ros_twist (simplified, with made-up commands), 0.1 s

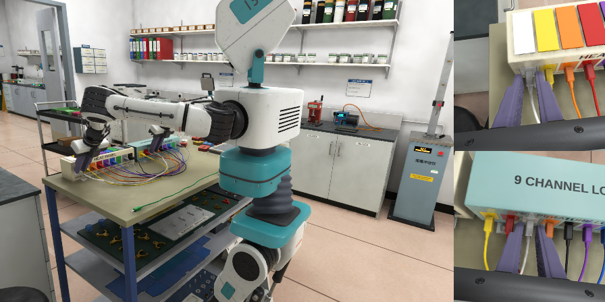R 697 -99 54, 52 -2 -86, -3 -100 0, 20. L 698 290 56, 60 1 -80, 3 -100 0, 20. Base. Camera -395 849 471, 53 -80 -28, -82 -56 4

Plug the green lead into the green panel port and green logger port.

right_twist: {linear: {x: -0.107, y: -0.046, z: 0.089}, angular: {x: 0.00, y: 0.00, z: -0.57}}
right_gripper: {position: 0.020}
left_twist: {linear: {x: -0.114, y: 0.001, z: 0.089}, angular: {x: -0.03, y: 0.05, z: 0.61}}
left_gripper: {position: 0.020}
cmd_vel: {linear: {x: 0.000, y: 0.000}, angular: {z: 0.00}}
